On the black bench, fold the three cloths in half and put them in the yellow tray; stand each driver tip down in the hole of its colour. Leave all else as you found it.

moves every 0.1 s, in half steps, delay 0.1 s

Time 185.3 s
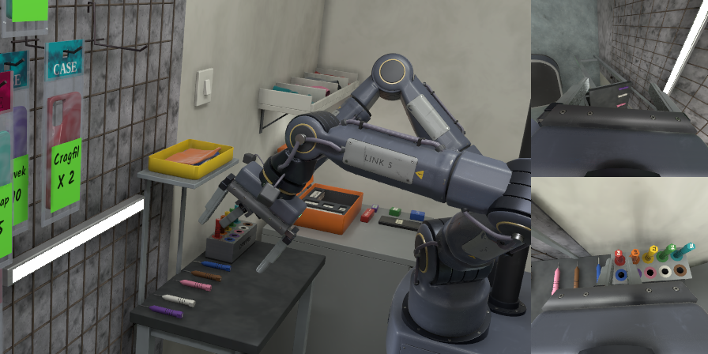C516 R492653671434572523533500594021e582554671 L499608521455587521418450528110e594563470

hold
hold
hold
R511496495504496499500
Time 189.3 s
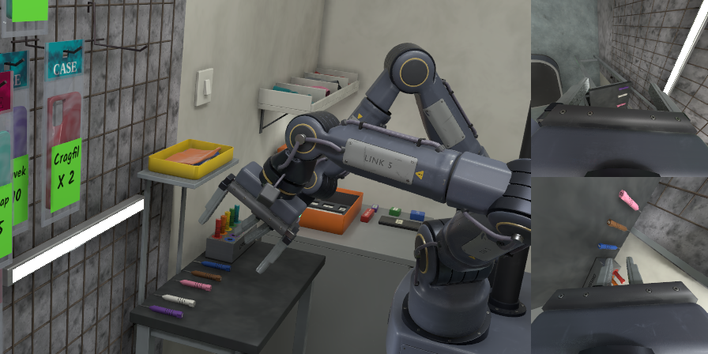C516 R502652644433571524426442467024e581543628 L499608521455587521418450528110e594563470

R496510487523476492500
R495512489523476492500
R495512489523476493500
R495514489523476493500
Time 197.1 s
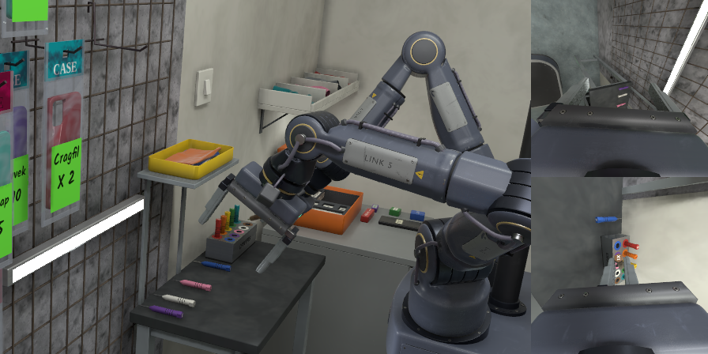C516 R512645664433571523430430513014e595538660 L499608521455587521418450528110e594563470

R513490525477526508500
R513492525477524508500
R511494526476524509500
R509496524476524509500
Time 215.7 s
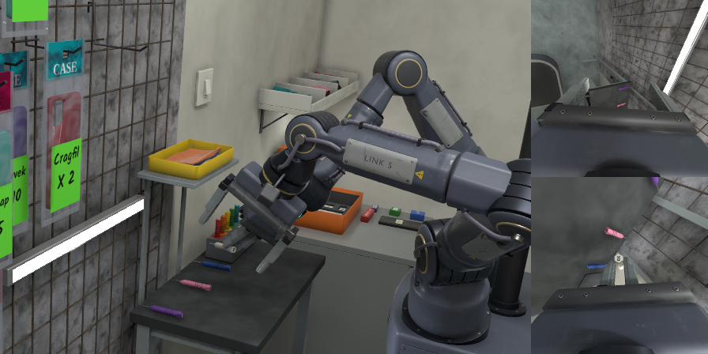C516 R496651625433571523427444461014e578546632 L499608521455587521418450528110e594563470

R521482538476524509500
R521484538476524509500
R522484540477526508500
R520484542477526508500
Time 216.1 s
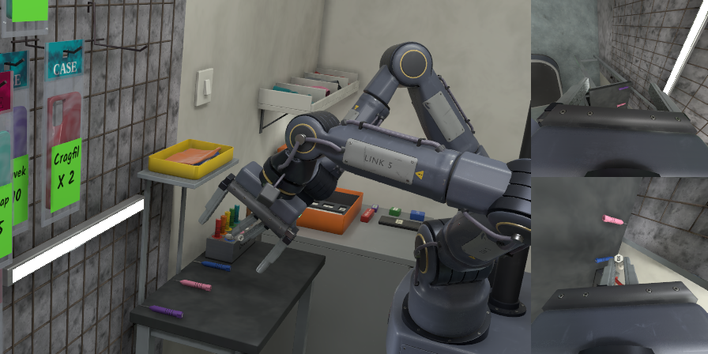C516 R501647634433571523426434489014e582543640 L499608521455587521418450528110e594563470

R519486538477524508500
R520488540476524509500
R520488540476526509500
R519490538477524508500
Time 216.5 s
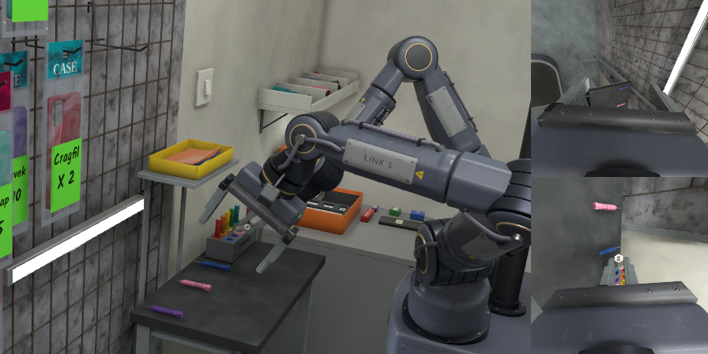C516 R504644643433571523431429515014e587540649 L499608521455587521418450528110e594563470

R517490537477524508500
R515492537477526508500
R514494535476526509500
R514494535476524509500
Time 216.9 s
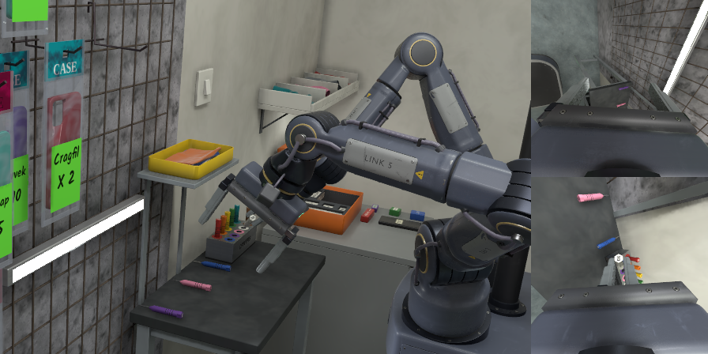C516 R508643651433571523441430540014e591539656 L499608521455587521418450528110e594563470

R513494538477524508500
R510494537477524508500
R508496537476524509500
R506496536476526509500
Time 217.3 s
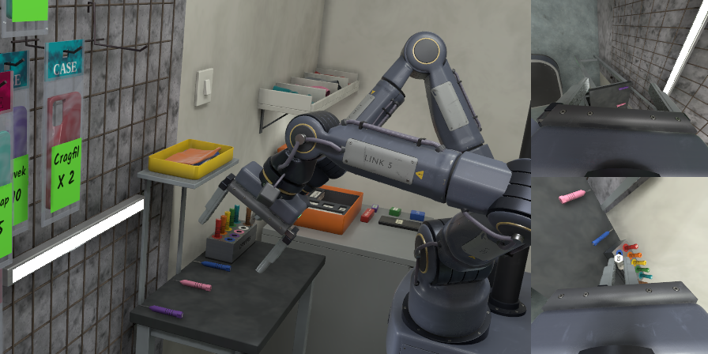C516 R510642659433571523454436562014e595539663 L499608521455587521418450528110e594563470

R502496537477526508500
R500496537477524508500
R500496537477524508500
R498494538476524509500
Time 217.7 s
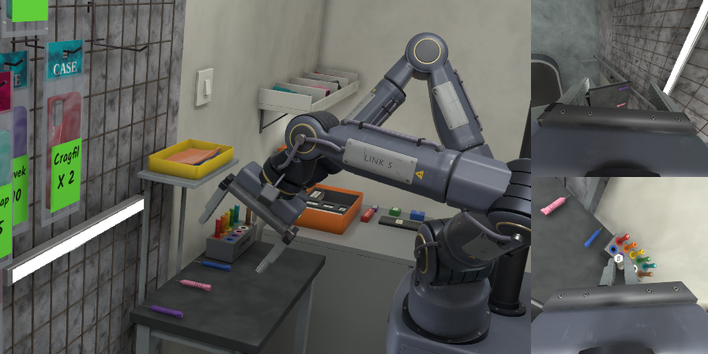C516 R510641667433571523472447580014e598540668 L499608521455587521418450528110e594563470

R498496538476524509500
R496496538477526508500
R496496538477526508500
R494496537476524509500
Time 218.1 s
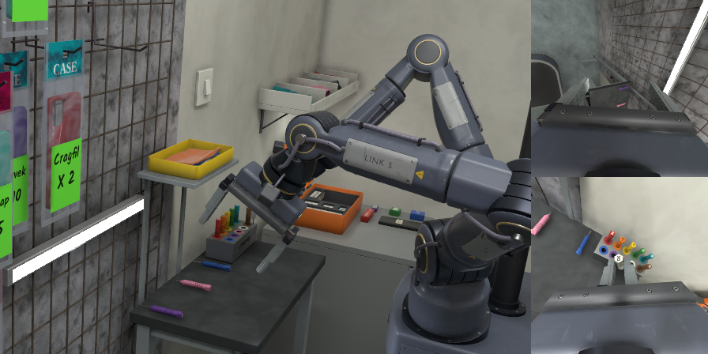C516 R509640675433571523491462592014e600542673 L499608521455587521418450528110e594563470

R494498539476524511500
R494500539477524508500
R492502540477526507500
R490504538477524507500
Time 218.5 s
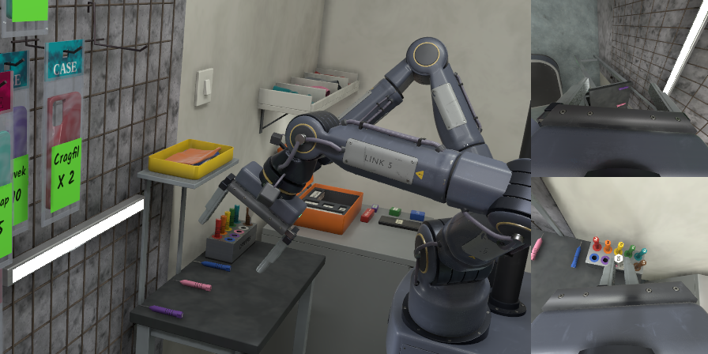C516 R507640684433571523511479597014e601544677 L499608521455587521418450528110e594563470

R491508534479522506500
R490510530483518505500
R492508523488514503500
R496506514492508502500e490506503
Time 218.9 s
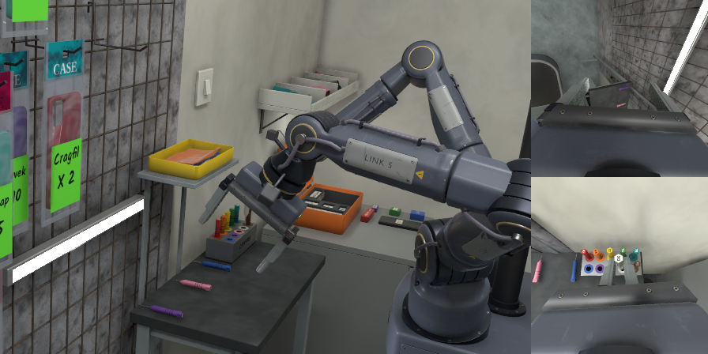C516 R504642691434572523528496596014e600546680 L499608521455587521418450528110e594563470

R500502508497504503500e494502500
Re498500499
R502498499
hold
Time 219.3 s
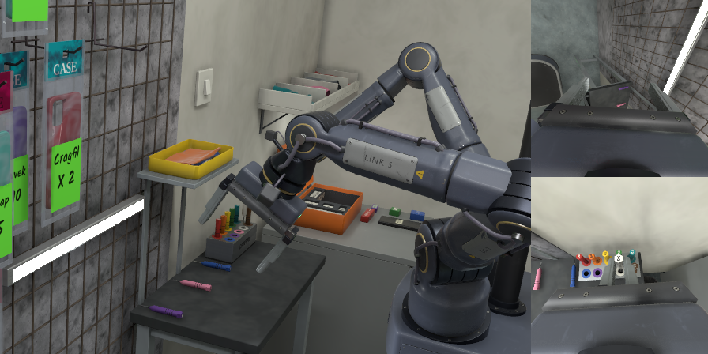C516 R503643693434571523532500595014e599547680 L499608521455587521418450528110e594563470

hold
R504504499498502499500
R505508496496502499500
R505510496
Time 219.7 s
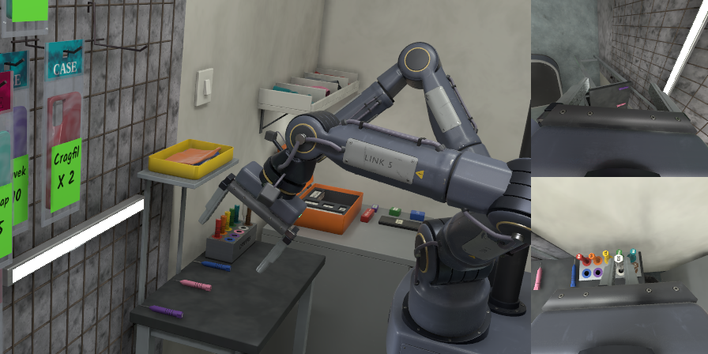C516 R503644693434572523533500594014e598547680 L499608521455587521418450528110e594563470

R504510499498500501500
R502510499
R502510499
R502510501
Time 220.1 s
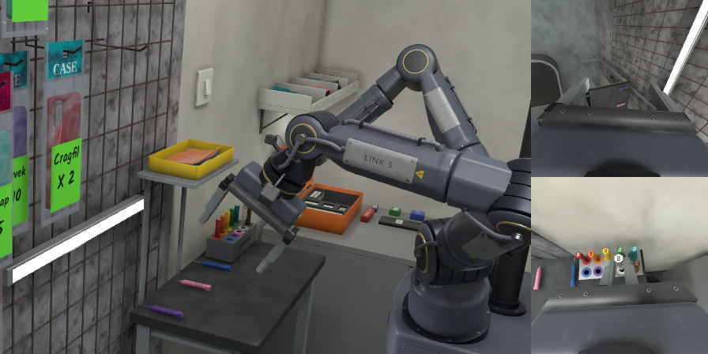C516 R503646693434572522533502594014e598549681 L499608521455587521418450528110e594563470

R502510499
R502510499
R502510501
R502510499
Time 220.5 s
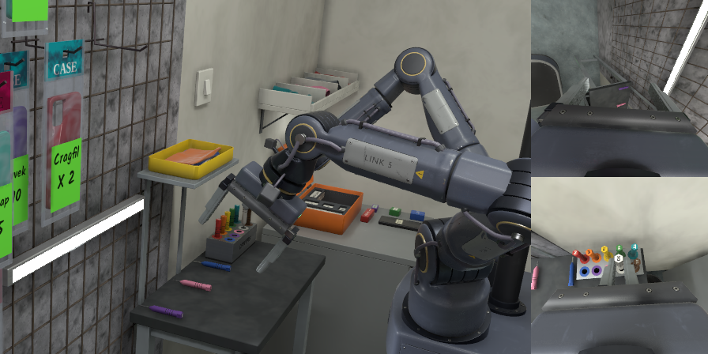C516 R503649693434572522533502594014e597551684 L499608521455587521418450528110e594563470

R502510499
R502510501
R502508501
R502510499
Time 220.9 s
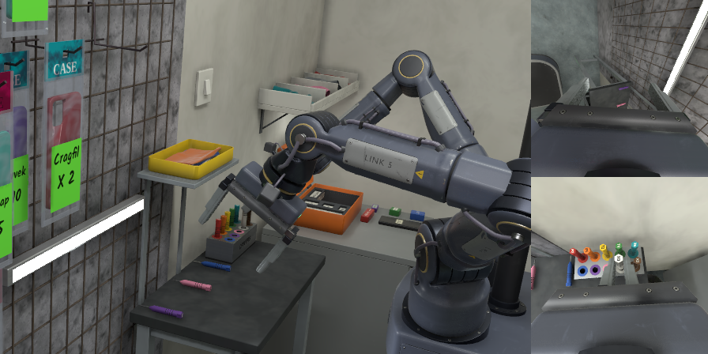C516 R503651693434572522533502594014e597553685 L499608521455587521418450528110e594563470

R504510499
R502510501
R502510499
R502510499
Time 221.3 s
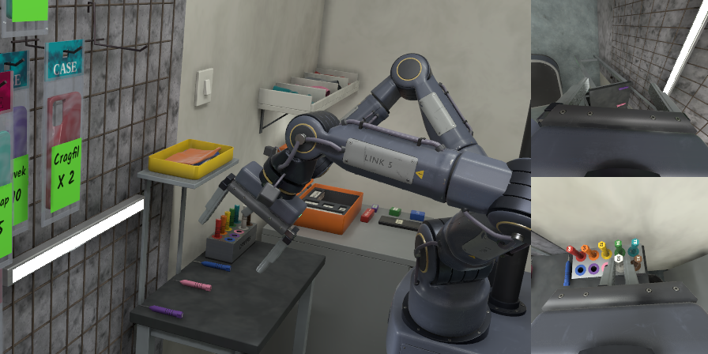C516 R503654693434572522533502594014e596555687 L499608521455587521418450528110e594563470

R502510499
R502510501
R502508501
R502504499
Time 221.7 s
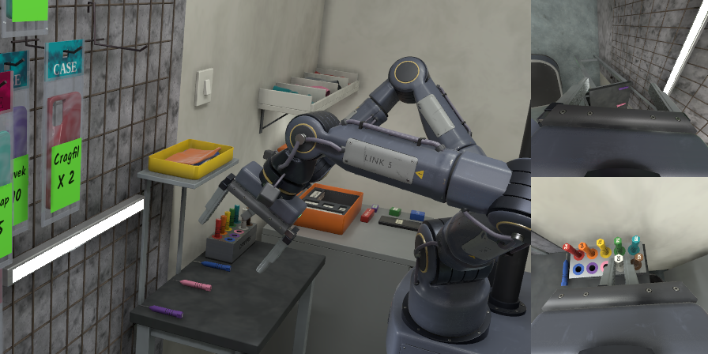C516 R504656693434572522533502594014e596557689 L499608521455587521418450528110e594563470

R502502499
hold
hold
R502500499500500500505
hold
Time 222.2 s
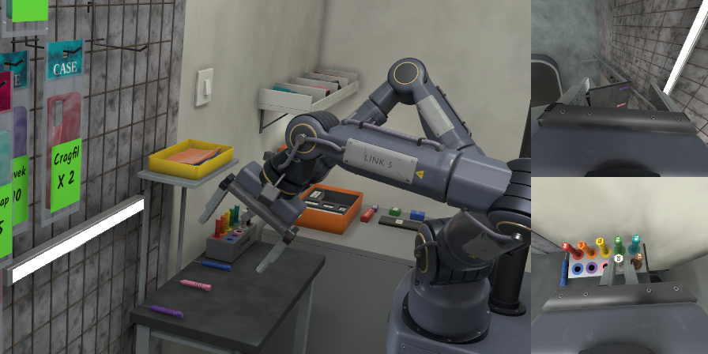C516 R503657693434572522533502594014e596558690 L499608521455587521418450528110e594563470

R502498501
hold
hold
R504496499
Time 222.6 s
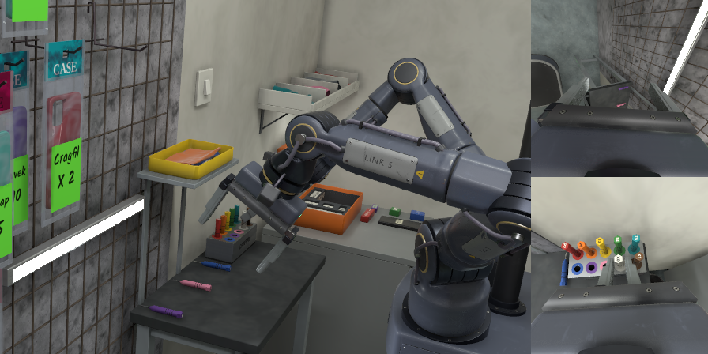C516 R503657693434572522533502594019e596558690 L499608521455587521418450528110e594563470

R506494498
R512488497
R517482495
R521478494
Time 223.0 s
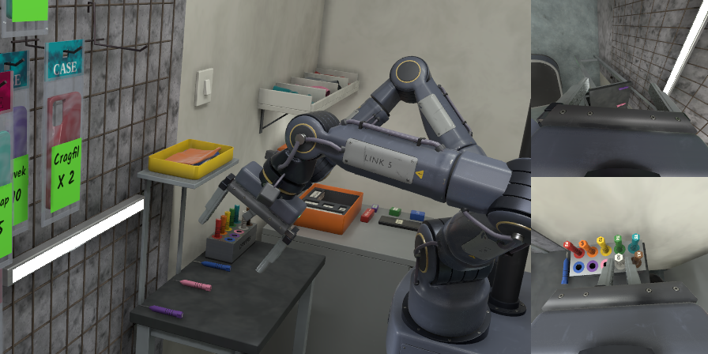C516 R505655692434572522533502594019e597557689 L499608521455587521418450528110e594563470

R521478494
R515482496
hold
hold
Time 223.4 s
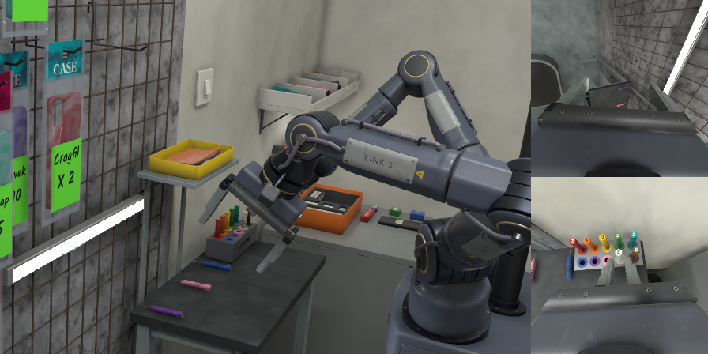C516 R509651691434572522533502594019e601553688 L499608521455587521418450528110e594563470

hold
hold
R507496494504496499500
R513494488510492497503
R519490480513486496500
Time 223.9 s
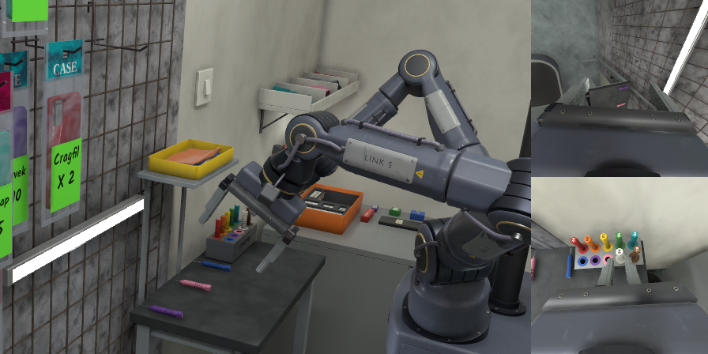C516 R509651690434572522531499595019e601552688 L499608521455587521418450528110e594563470

R523488473517482495500
R524486468521478494500
R524486466523476493500
R515490471523476493500
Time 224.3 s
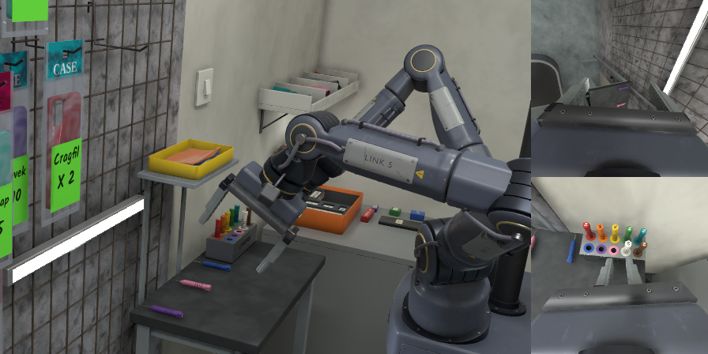C516 R514649684434572522517485597022e603549685 L499608521455587521418450528110e594563470

R504496472525476493500
R497498474525476493500e482490474
R494498473523474492500
R495498474523476492500
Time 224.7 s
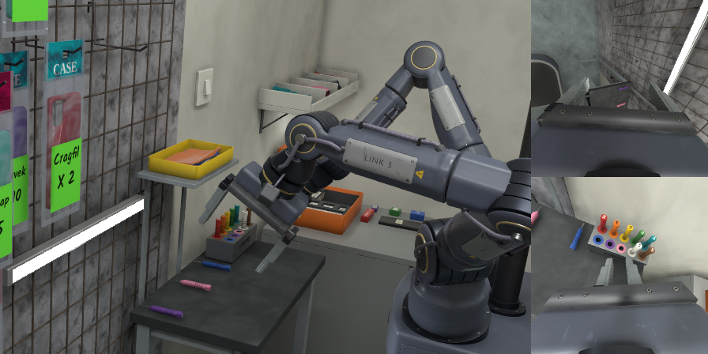C516 R514648678433571523497466594022e601546681 L499608521455587521418450528110e594563470

R493498475523476492500
R493500475523476492500
R490500474523474492500
R492500473523474492500
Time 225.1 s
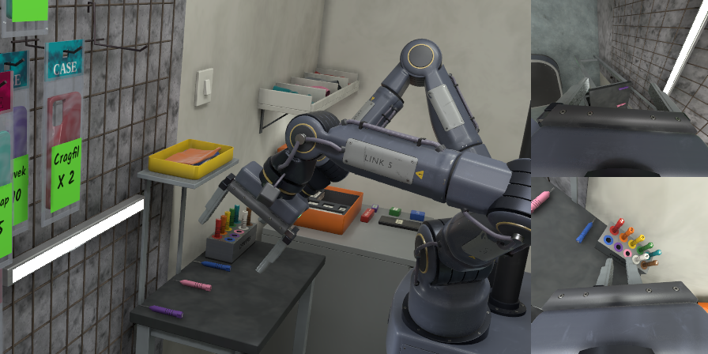C516 R513648673433571523480453586022e598545676 L499608521455587521418450528110e594563470

R493500475523476492500
R493500475523476492500
R492500473523476492500
R492500473523476492500
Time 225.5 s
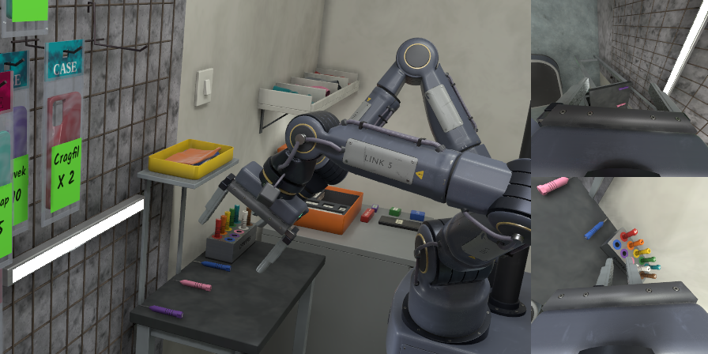C516 R510648666434571523459440569022e594544670 L499608521455587521418450528110e594563470

R491500476523476493500
R490500474525474493500
R492500473524474491500e481494462
R492500473523476492500e483494461
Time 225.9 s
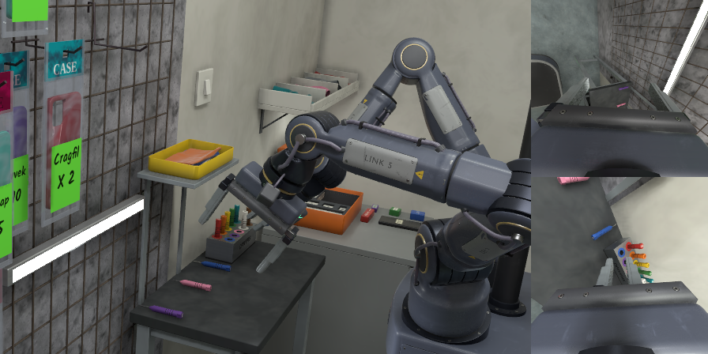C516 R508649661433571523446433551022e590543664 L499608521455587521418450528110e594563470

R492500473523476492500e484496465
R492500473523476492500e486498465
R492500473523476492500e486498465
R493502475523476492500e486500465
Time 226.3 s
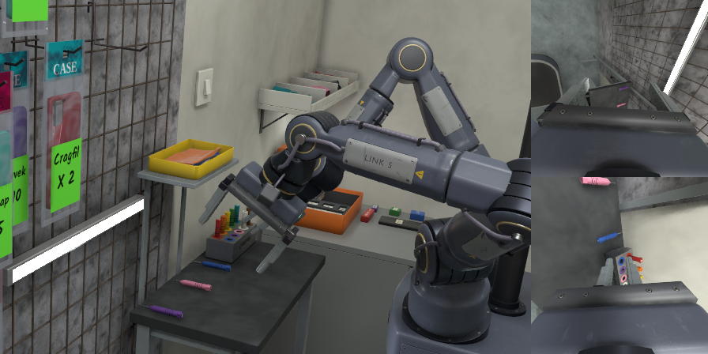C516 R506649654434571523433430524022e587542656 L499608521455587521418450528110e594563470

R490502474523474492500e488500464
R492502473523474492500e488502464
R492502473523476493500e487502462
R490502474523476493500
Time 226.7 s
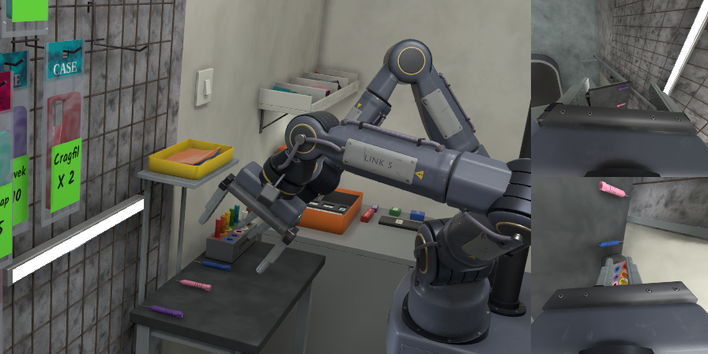C516 R504650649434571523427432502022e584542648 L499608521455587521418450528110e594563470

R490504474523476492500
R492506473523476492500
R492508471523474492500
R490506474523474492500
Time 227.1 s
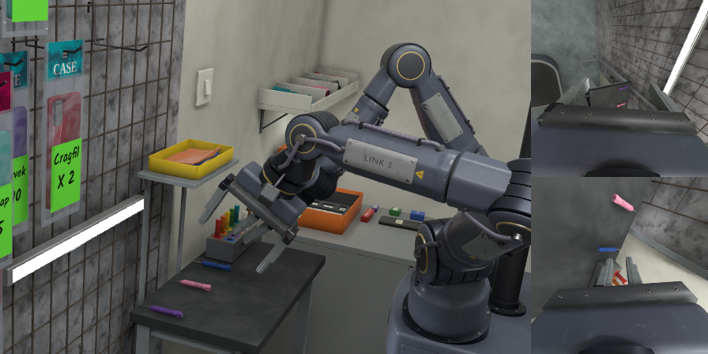C516 R502651643434571523425438476022e581543639 L499608521455587521418450528110e594563470

R490508474523476492500
R492510473523476493500
R490510474523476493500
R491510476523476492500
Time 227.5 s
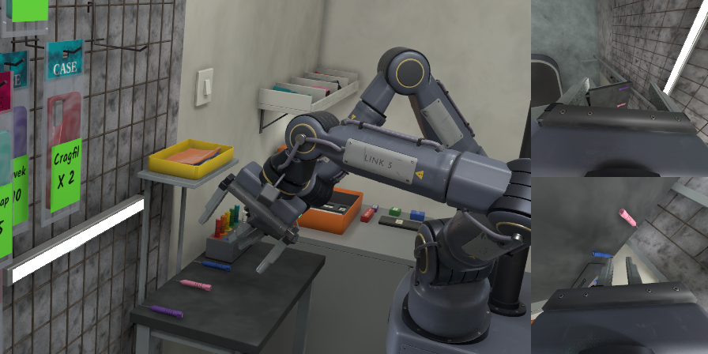C516 R499653636433571523430451449022e579545630 L499608521455587521418450528110e594563470

R490512474523476492500e492514448
R490514474523476492500e492516448
R490516474523474492500e493518452
R489516476523474492500
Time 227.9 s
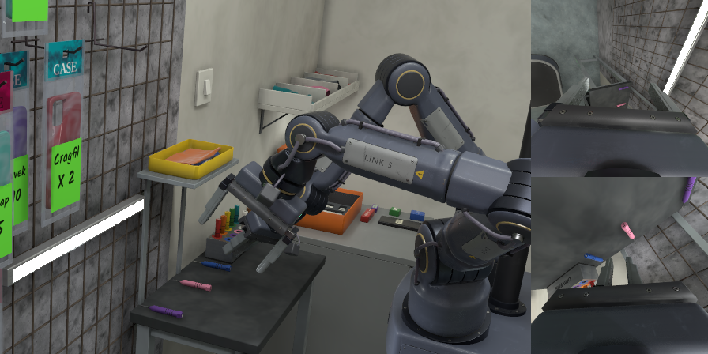C516 R496657630434571523439466429022e577548620 L499608521455587521418450528110e594563470

R490518478523476492500
R484526480523476493500
R479538483523476493500
R474542489519478493500
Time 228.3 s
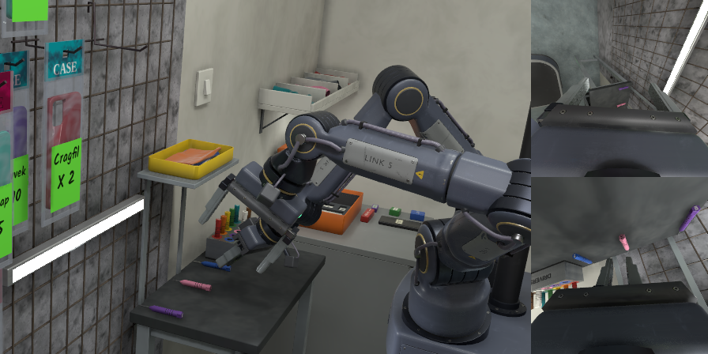C516 R493662625433571523452483414022e575554610 L499608521455587521418450528110e594563470

R475540493515482494500
R482530495512486497500
R488520495508490498500
R496508499
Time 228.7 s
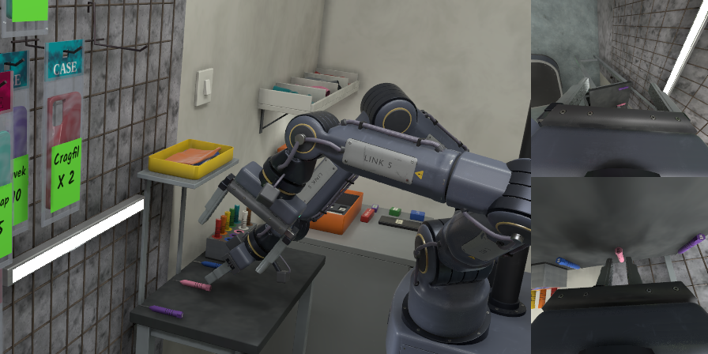C516 R488670623434571523462495408022e570563605 L499608521455587521418450528110e594563470

R501502502
hold
hold
R501500502502498499500
